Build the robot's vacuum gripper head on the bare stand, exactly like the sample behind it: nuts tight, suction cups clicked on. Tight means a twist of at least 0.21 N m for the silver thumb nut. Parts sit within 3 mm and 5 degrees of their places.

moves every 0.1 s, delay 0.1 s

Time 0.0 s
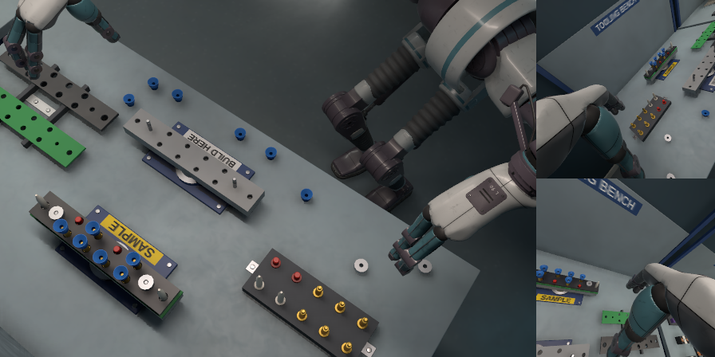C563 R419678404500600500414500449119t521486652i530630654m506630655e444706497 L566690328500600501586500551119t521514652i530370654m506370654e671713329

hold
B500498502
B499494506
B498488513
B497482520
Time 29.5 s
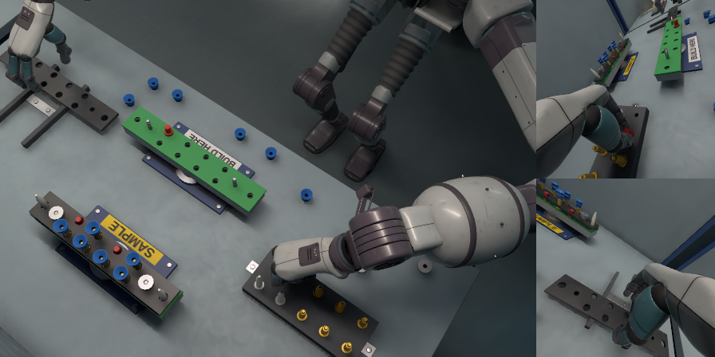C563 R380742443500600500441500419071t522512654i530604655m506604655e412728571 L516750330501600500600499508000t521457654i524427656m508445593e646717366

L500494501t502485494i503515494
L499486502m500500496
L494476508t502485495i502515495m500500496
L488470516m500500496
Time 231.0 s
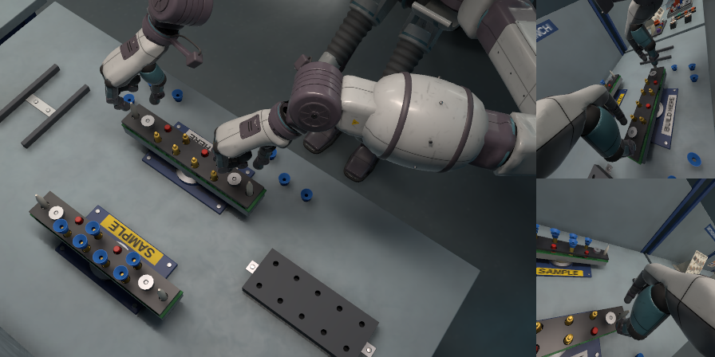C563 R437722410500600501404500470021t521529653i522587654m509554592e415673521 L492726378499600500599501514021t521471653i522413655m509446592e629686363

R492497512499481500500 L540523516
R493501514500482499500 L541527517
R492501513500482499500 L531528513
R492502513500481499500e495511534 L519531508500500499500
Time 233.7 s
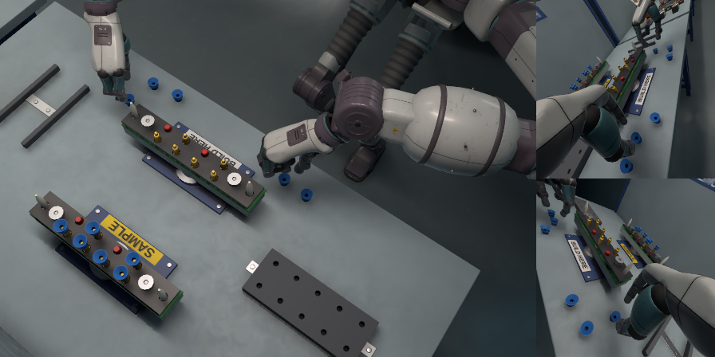C563 R422744435500600500497500400021t521529653i522587654m509554592e411697574 L512746386500600500599500515021t521471653i523413655m509446592e651696367

L499526499
L500523500
L500515500t500498500i500501500
R500500501 L500507500t500495500i500504500
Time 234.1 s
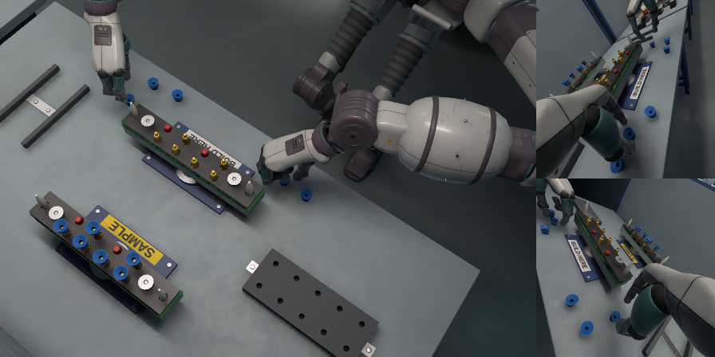C563 R422744435500600500497500400021t521529653i522587654m509554592e411697574 L511756386500600500599500514021t521471653i523413655m509446592e650700367

Lt500492500i501508500
Lt500489500i501510500
Lt500499500i500501500
Lt500495499i500504499m500500498
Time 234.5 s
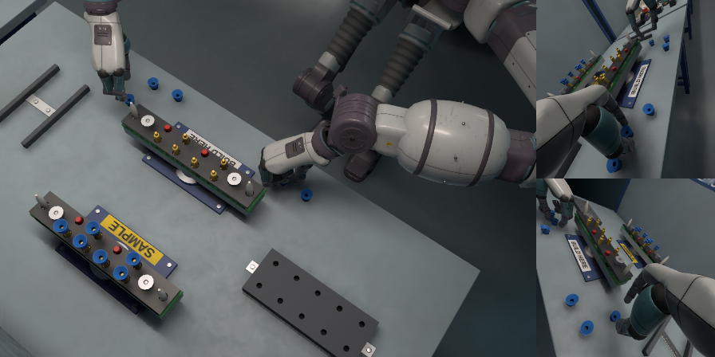C563 R422744435500600500497500400021t521529653i522587654m509554592e412697574 L511757386500600500599500514011t522464653i523420655m509446592e650701367

Lt501493498i501507498m500501496
Lt501491498i502509498
Li501508498m500500496
Lm500500496
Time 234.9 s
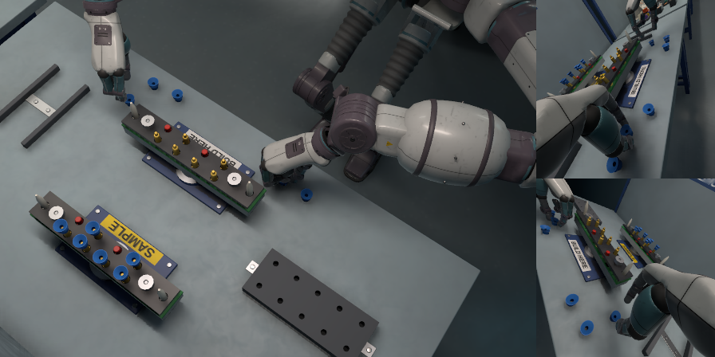C563 R422744435500600500497500400021t521529653i522587654m509554592e412697574 L511757386499600500599500514006t522461653i524422654m509447589e650701367

Lt500493498m500500496
L500497500m500500496
L500492500m500500496e500494500
L498482500e498489500
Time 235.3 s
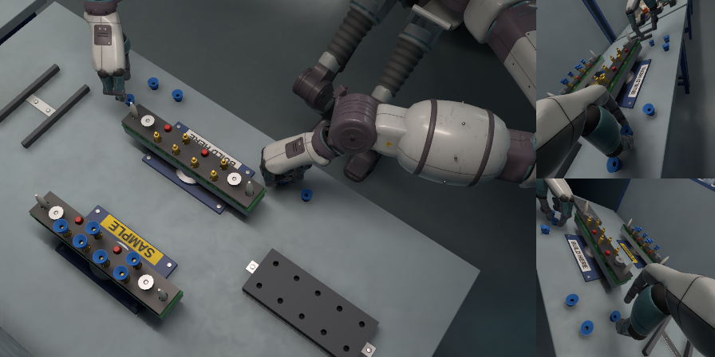C563 R422744435500600500497500400021t521529653i522587654m509554592e412697574 L511757386500600500599500514005t521460652i524423654m509446585e650701367

L496470501500501500500m500500497e495485500
L488461500500502500500
L478461500500504499500m500499498
L469462500500506499500
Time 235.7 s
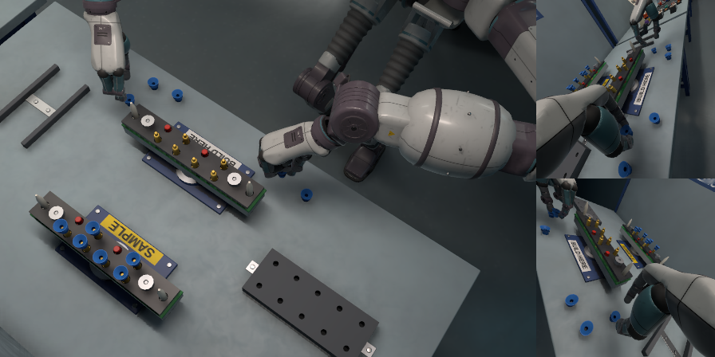C563 R422743435500600500497500400021t521529653i522587654m509554592e412696574 L509746386499600500599501512005t521460652i524423654m509446581e648695367

L464463500500507500500
Re499500500 L462466500500507500500t501493499m500499499e461482494
L461471500500507500500e457483495
Re500503500 L463480500500507500500e461489496
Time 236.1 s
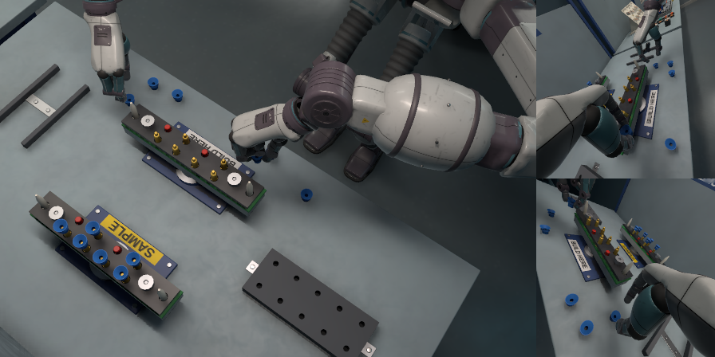C563 R422744435500600500497500400021t521529653i522587654m509554592e412696574 L495731385500600500600500503006t521460652i524423654m509445580e633689363

L468490500500506501500
L478504499500504500500
L489510499
L497510499499501501500
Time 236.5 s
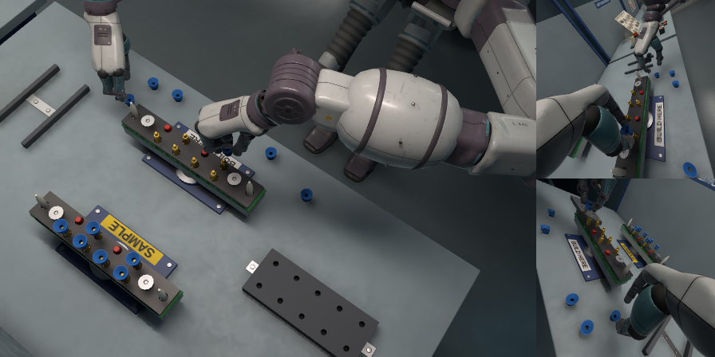C563 R422744435500600500497500400021t521529653i522587654m509554592e412697574 L482726385500600500600500495006t521460653i524423654m509445579e619686362

L500505500
hold
hold
hold
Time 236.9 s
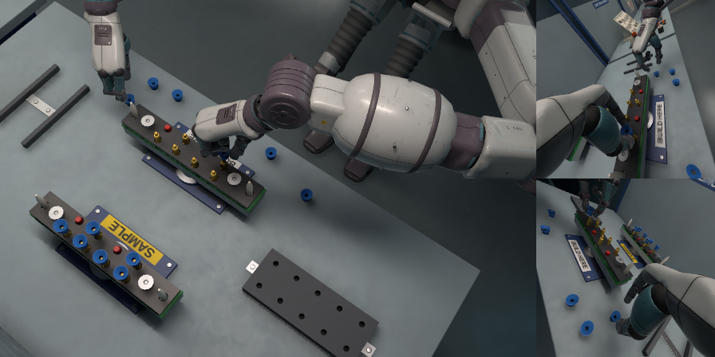C563 R422744435500600500497500400021t521529653i522587654m509554592e412697574 L481728385499600500600501494007t521460653i524422654m509445579e618687362

hold
hold
hold
Lt502492497i501508498
hold
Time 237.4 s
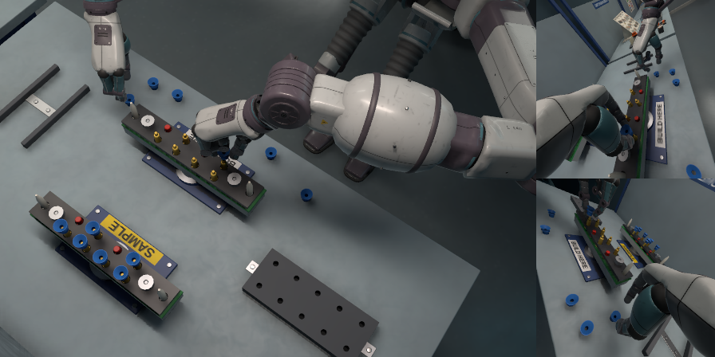C563 R422744435500600500497500400021t521529653i522587654m509554592e412697574 L481728385499600500600501494007t521461653i523422654m509445579e618687362

L500499500
hold
hold
hold
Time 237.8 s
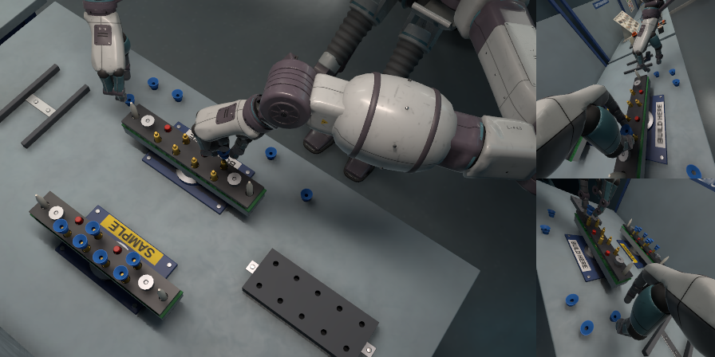C563 R422744435500600500497500400021t521529653i522587654m509554592e412697574 L481728385499600500600501494007t522461652i523422654m509445579e618687362

R500506499 L501502499
R500512499 L501504497
R500521499 L499507496
R500526499 L496509496
R500524499 L497509498
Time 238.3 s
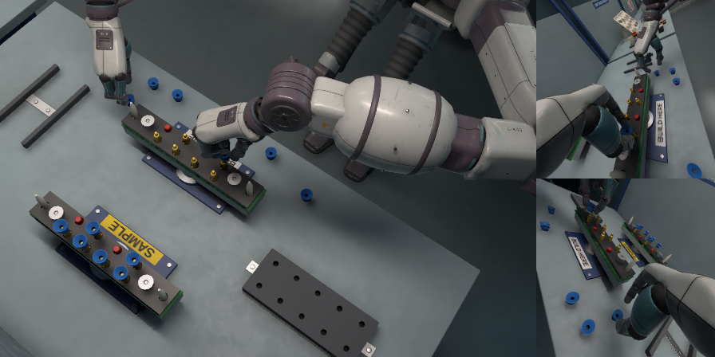C563 R422748435500600500497500400021t521529653i522587654m509554592e411698574 L481730384499600500600501494007t522461652i523422654m509445579e619688362

R499516500t500502500 L499507500
R500508500t500506500i500497501 L501504501
Rt500509500i501493501
Rt500511500i501490500
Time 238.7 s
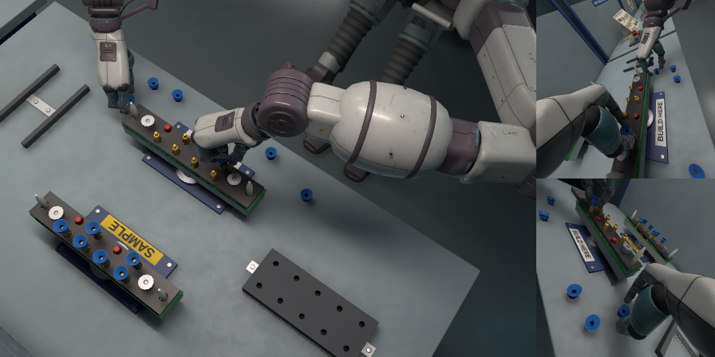C563 R422756435500600500497500400020t521531653i522587654m509554592e411701574 L480732384499600499600501494007t522460652i523422654m509445579e618690361

Rt500504500i501494500
Rt500504500i501494500
Rt500501499i500497499
Rt501506498i501494498m500500498 Lt500492498
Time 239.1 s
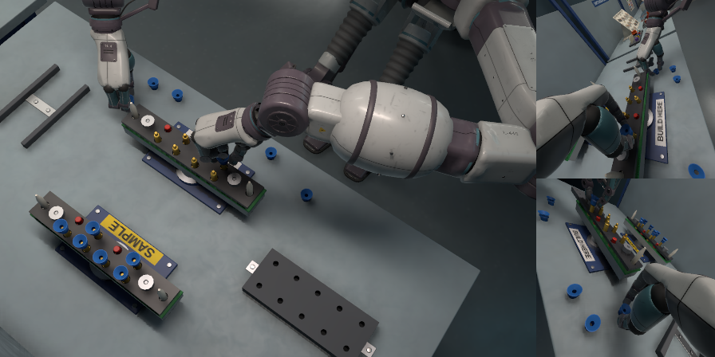C563 R422756435500600500497500400009t521538654i523580655m509554592e411701574 L480733384499600500600501494007t522461652i523422654m509445579e618690361

Rt501509497i501492497m500499496
Lt500494499i501506499
Ri501492498m500500496 Lt500498500i500502500
Rm500500496 Lt501500500i500499500
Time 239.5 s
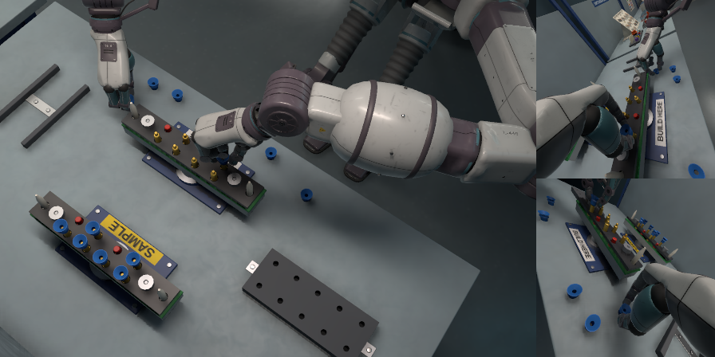C563 R422756435500600500497500400006t522539653i524577654m509554589e411701574 L480733384499600500600501494007t522461652i523422654m509445579e618690361

Rm500500496 Lt501501500
Rm500500496 Li500499500
Lt500501500i500499500
Rm500500496 Lt500503500i500497500
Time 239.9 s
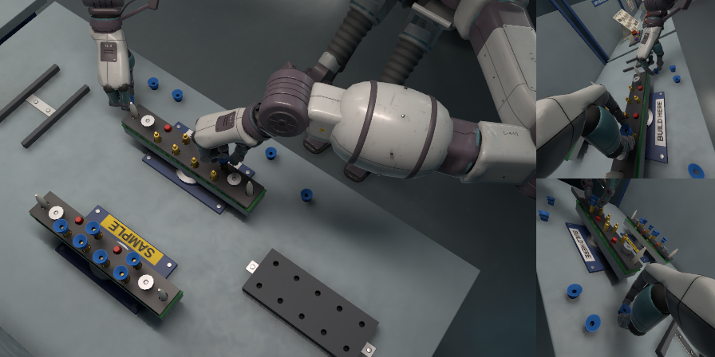C563 R422756435500600500497500400005t522540653i524577654m509554585e411701574 L481733384499600500600501494009t522462653i523421654m509445579e618690361

Lt500504500
Rm500501497 Lm500501503
Lt499503500i499498500m500501507
L500499500t499502500i499498500m500502509
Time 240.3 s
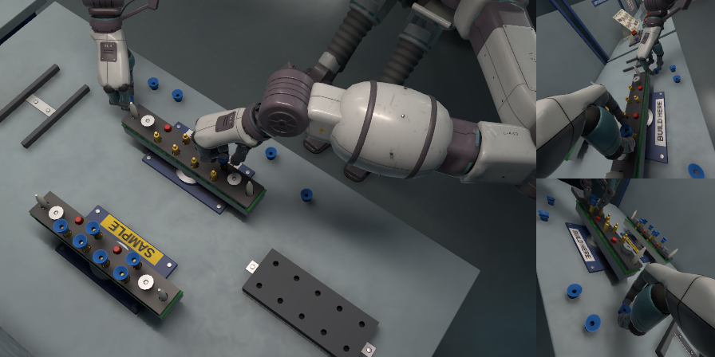C563 R422756435500600500497500400005t522540653i524577654m509554581e411701574 L480733384499600500600501494014t522466653i523418654m509445579e618690361

Rm500501498 L500494500t499502500m500501509
L500488501501500499500t499499500i500501500m500500508e498491501
L500485501t500495500i501505500
L499485501t500491500i501508500
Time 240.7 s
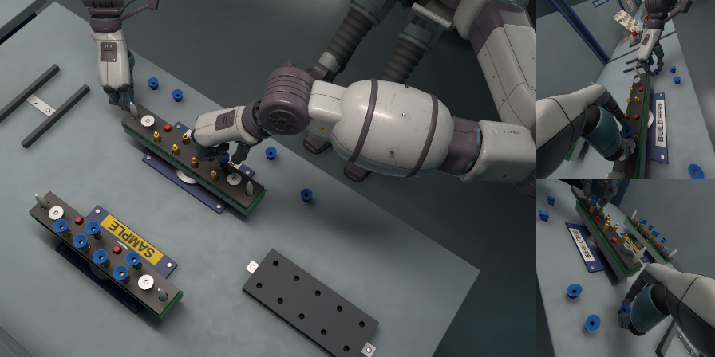C563 R422756434500600500497500400006t522540653i524577654m509556579e411701574 L481730384500600500600500494016t521467653i523416655m509447590e618688361

L499491501t500490500i501510500
R500500500 Lt500501500i500501500
Lt500498499i500504499m500500498
L500502500t500500501i500501500m500499500
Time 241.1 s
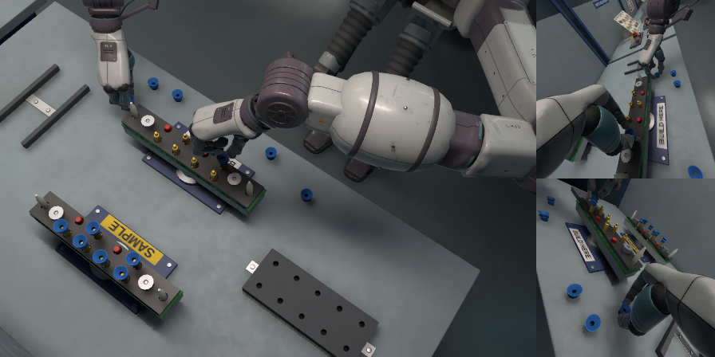C563 R422756435500600500497500400006t522540653i524577654m509556578e411701574 L480726385500600500600500494003t521459653i524425655m509446593e617686362

L500505500i500503501
L500508500t500498501i500502501
L500509500i500501500
L500509500t500494498i501505498m500500499
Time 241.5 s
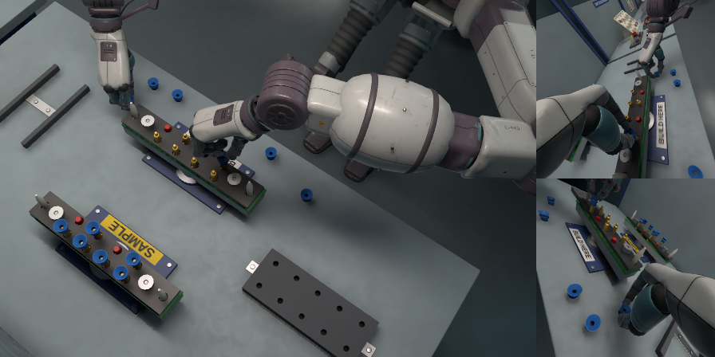C563 R422756435500600500497500400006t522540653i524577654m509556578e411701574 L480728385500600500600500494003t522459654i524426655m509445593e617687362

L501512500t500490497i501508497m500501496
L501513499t500492498i501507498
L500513499t501492498m500500496
L500512499t501492498i501508498m500500497
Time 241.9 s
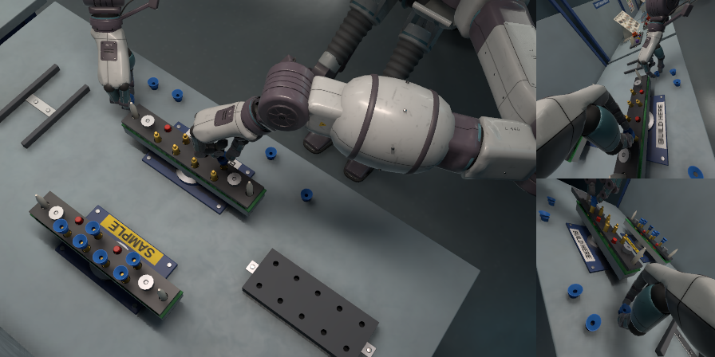C563 R422755435500600500497500400006t522540653i524577654m509556578e411701574 L480729385499600500600501494001t521457653i524427655m509446590e618688361

L500507499t501496499i501503499m500500499
L500500499t500505500i499494500m500500502e500495500
L500496499t500511500i498489500
L500493500t500512500i498488500m500500503
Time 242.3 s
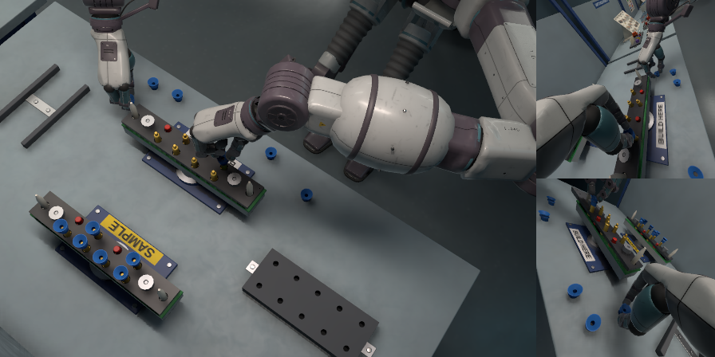C563 R422756435500600500497500400006t522540653i524577654m509556578e411701574 L480729385500600500600500494002t521458653i524426654m509446588e617688362

L501493500m499500503
Lt500503500
Lm500500502
L499502500m500500501
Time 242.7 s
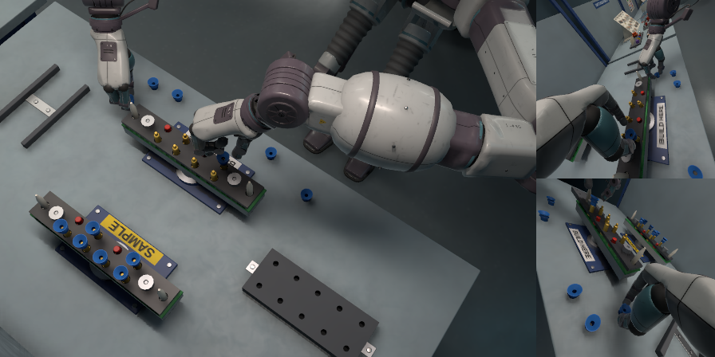C563 R422756435500600500497500400006t522540653i524577654m509556578e411701574 L480726385500600500600500494019t521469653i523415654m508446592e617686362

L499506500
L500510500
L501512500
L500511500t500498500
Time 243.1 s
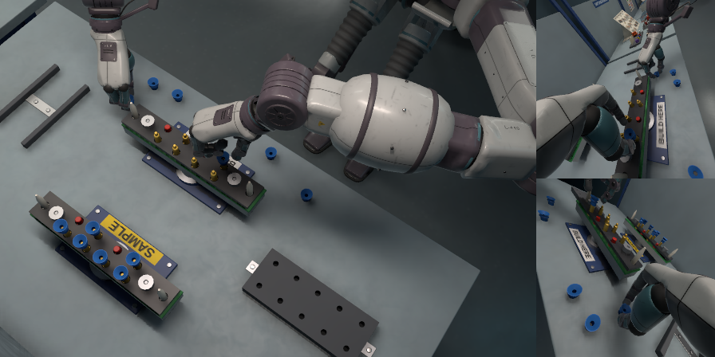C563 R422756435500600500497500400006t522540653i524577654m509556578e411701574 L480728385500600500600500494019t521469653i522414654m508446593e617687362

L500507500t500495500i500504500
L500504500t500492500i501507500
Lt500496500i501510500
Lt500496500i500504500
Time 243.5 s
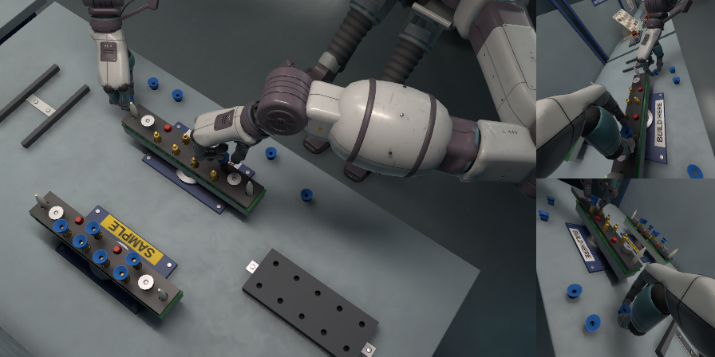C563 R422756435500600500497500400006t522540653i524577654m509556578e411701574 L480732385500600500600500494013t521465653i523417655m508446593e618689361

Lt500501500i500504500
Lt500498499i500501499
Lt501494498i501505498m500500497
Lt501491498i501508498m500501496
L500498500
L500496500m500500496
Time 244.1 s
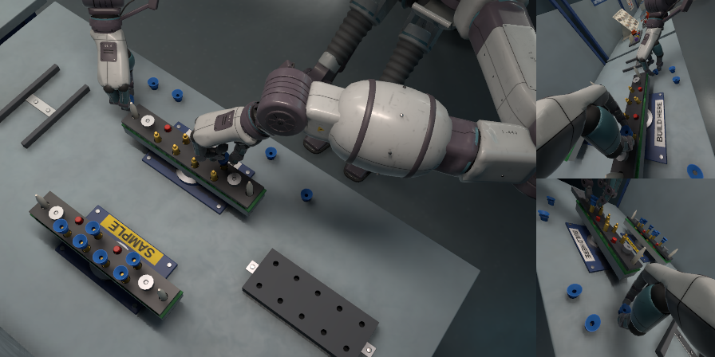C563 R422756435500600500497500400006t522540653i524577654m509556578e411701574 L480732385500600500600500494008t521462653i523422654m508446590e618689361

L500495500t500492498i501508498m500500496
L500495500t500491498i501509498m500500496
L500495500t501491498m500500496
hold
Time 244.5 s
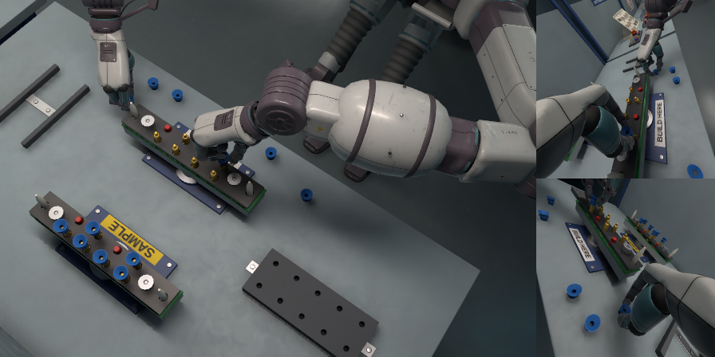C563 R422756434500600500497500400006t522540653i524577654m509556578e411701574 L480732385500600501600500494008t521462653i523422655m509446585e618689361

Lm500500496
hold
Lt500493498i501507498m500500498
L500497500t500497499i500502499m500500501
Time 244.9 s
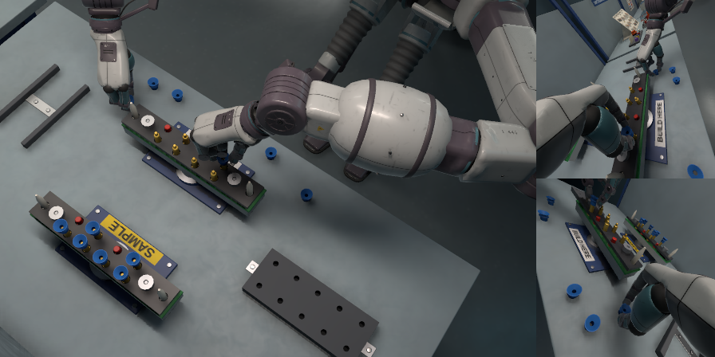C563 R422756434500600500497500400006t522540653i524577654m509556578e411701574 L480731385500600500600500494008t522462653i523422655m509446581e618689361

L500499500t500501500i500499500m500500502
L501499500500501500500
L501500500i500499500
Lt500501500i500499500
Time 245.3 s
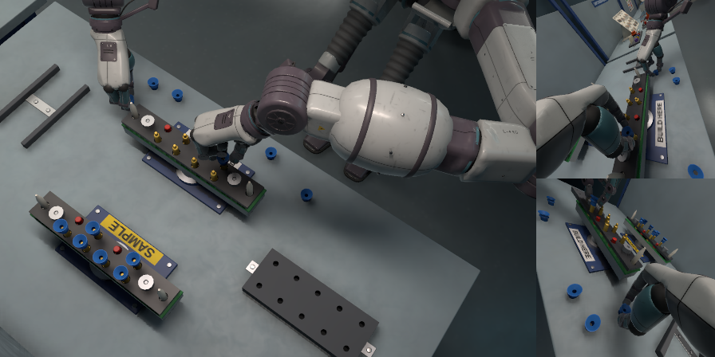C563 R422756435500600500497500400006t522540653i524577654m509556578e411701574 L480731384500600500600500493010t522464653i523420655m509446583e618689361

Lt500503500i499497500
Lt500507500i499493500m500500503
Lt500505500i499495500
hold
R500499500 L500500501m500500503
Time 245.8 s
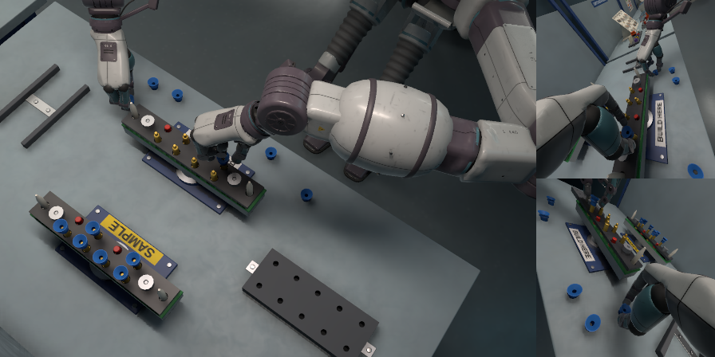C563 R422756435500600500497500400006t522540653i524577654m509556578e411701574 L480731384500600500600500493018t521469653i522415655m509446585e618689361

R500493500 L500494500
R501485499 L503487500500499500500m500500503e502492501
R504471495500498500500e499496499 L512481498500497500500t500502500i500498500m500500503e512488503
R507458491500497500500e498484488 L523480496500494500500
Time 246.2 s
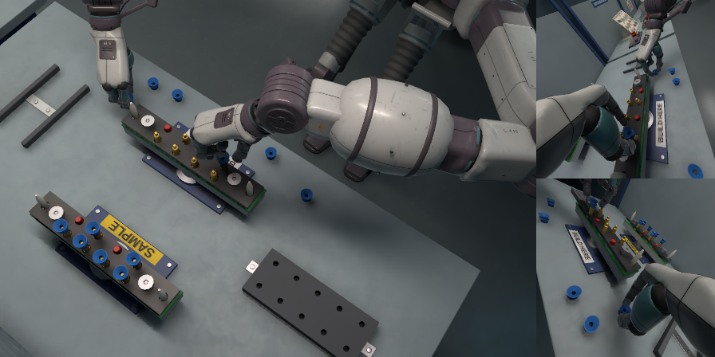C563 R422753435500600500497500400006t522540653i524577654m509556578e411700574 L481729384500600501600500493019t521470653i522414655m509446588e618688362

R510450487501497500500e497479482 L535489493500490500500m500500503
R513448484501496500500e498478478 L543504492500488500500m500500503
R513451482501495500500 L546515491500488501500m500499503
R514457481500495500500 L545525492500488500500e548512509
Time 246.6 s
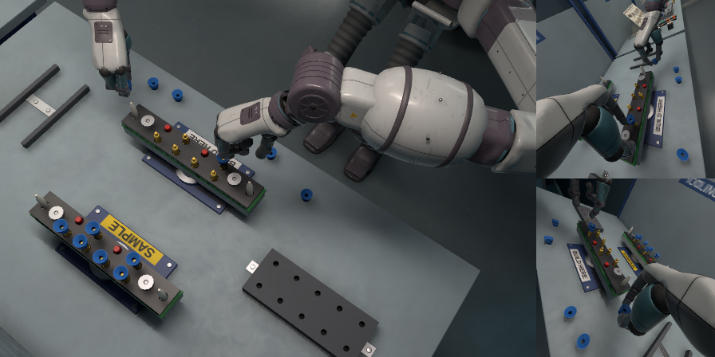C563 R426734430500600500502500400006t522540653i524577654m509556578e410693567 L494724382500600500600500506022t521471653i522412655m509447591e631686363

R518471476500494500500 L544530492500488500500e547513511
R523484470500492500500 L542532493500489500500e544513513
R528496462500490500500 L539532493500490499500
R532503457500489500500 L534529493500491499500
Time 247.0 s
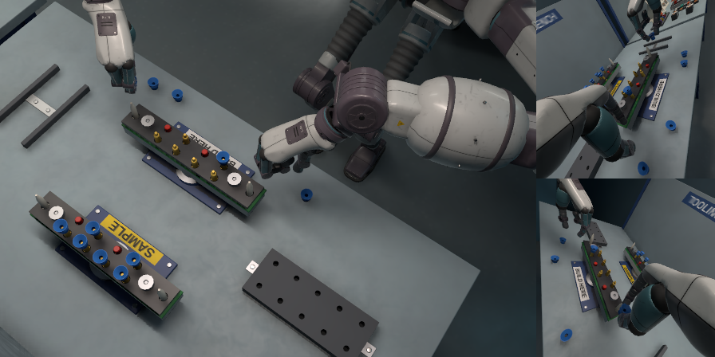C563 R433720420500600500511500401006t522540653i524577654m509556578e410686555 L512736379499600500597501523022t521471653i522412655m509446593e651692368

R534508456500488500500e501497451 L525521494500493500500
R532509458500489500500e503497453 L516513497500495500500
R528508464500490500500e504501456 L507505499
R523508470499492499500e504504465
